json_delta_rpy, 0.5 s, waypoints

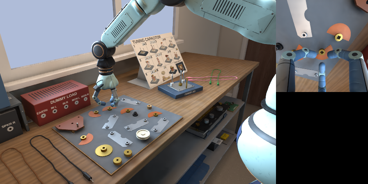R 579 182 833, 0 0 -100, 100 -7 0, 32, tips 0 -24 133, 20 12 133, -20 12 132. Base. Camera -57 641 1234, 64 -65 -40, -72 -69 -3

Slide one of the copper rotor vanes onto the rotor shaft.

{"arm": {"position": {"x": -2.7, "y": 1.6, "z": -23.7}, "rotation": {"roll": 0.0, "pitch": 0.0, "yaw": 2.3}, "thumb": {"thumb_x": 0.0, "thumb_y": 0.1, "thumb_z": 0.0}, "index": {"index_x": 0.4, "index_y": 0.6, "index_z": 0.0}, "middle": {"middle_x": -0.1, "middle_y": 0.1, "middle_z": -0.1}}, "base": {"forward": -0.1, "left": -0.1, "turn_left": 0.0}}
